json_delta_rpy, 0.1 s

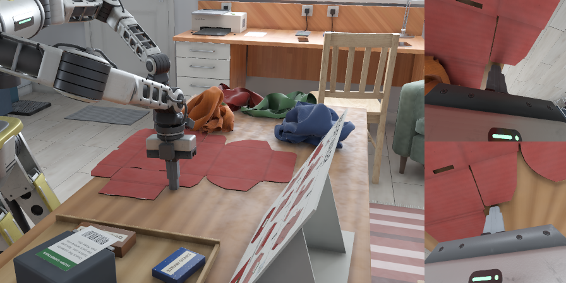R 465 -92 13, 5 -8 -100, 97 -22 7, 0. L 370 352 13, -5 12 -99, -97 22 7, 0. Base. Camera 579 -1168 534, -2 93 -35, 100 2 1

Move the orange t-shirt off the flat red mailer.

{}
